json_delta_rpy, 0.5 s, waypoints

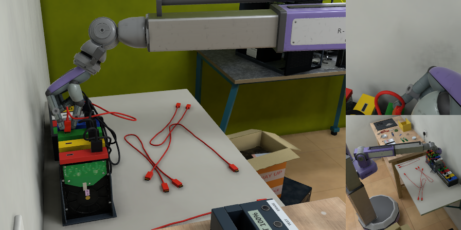R 811 -377 183, 11 36 -92, 90 -43 -7, 0, tips 12 35 123, 24 57 122, 7 33 70, -8 29 64, -17 31 56. Base. Camera 1085 437 604, -52 -74 -43, -82 57 2

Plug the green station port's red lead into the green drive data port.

{"arm": {"position": {"x": 1.2, "y": 3.2, "z": -1.5}, "rotation": {"roll": -0.2, "pitch": 0.0, "yaw": 0.2}, "thumb": {"thumb_x": 3.3, "thumb_y": 26.2, "thumb_z": -11.4}, "index": {"index_x": -3.9, "index_y": -17.0, "index_z": -6.0}, "middle": {"middle_x": 0.0, "middle_y": 0.1, "middle_z": 0.6}, "ring": {"ring_x": -0.4, "ring_y": -0.2, "ring_z": -0.7}, "little": {"little_x": 1.0, "little_y": 0.1, "little_z": 0.7}}, "base": {"forward": -0.1, "left": 0.0, "turn_left": 0.0}}
